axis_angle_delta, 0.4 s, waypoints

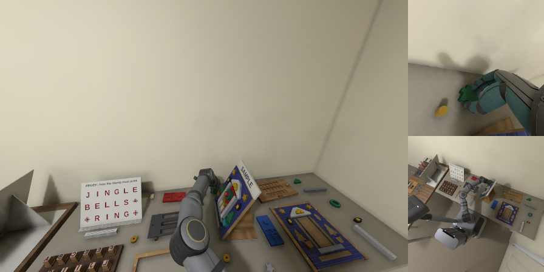R 639 -26 18, 0 0 -100, 69 -73 0, 26, tips 13 21 105, 20 59 105, 5 59 105. Base. Camera 31 144 642, 91 -15 -39, -17 -99 0

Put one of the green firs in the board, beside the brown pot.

position: -0.4 0.7 0.0; rotation: -0.01 0.00 1.00 7.0; gripper: 2.4; thumb: 0.0 0.1 0.0; index: 0.0 -0.2 0.0; middle: 0.0 0.0 0.0
base: 0.0 0.0 0.0
